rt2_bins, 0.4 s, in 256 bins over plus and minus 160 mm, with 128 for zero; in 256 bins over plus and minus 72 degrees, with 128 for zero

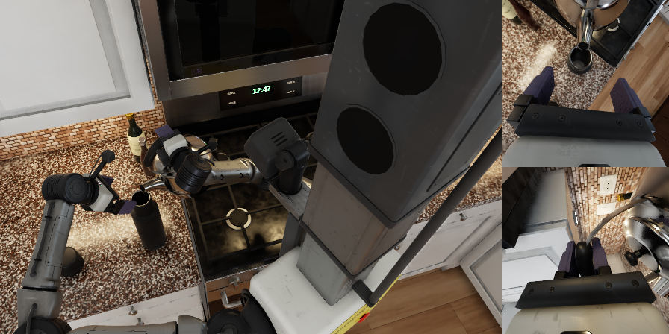R 563 84 434, 99 -7 -13, -13 -6 -99, 24. L 515 264 351, 9 -61 -79, -99 -15 0, 94. Camera -154 360 1271, 47 -38 -80, -59 -80 4

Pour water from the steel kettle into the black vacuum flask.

0 129 132 129 123 127 128 255 128 128 128 128 128 128 0
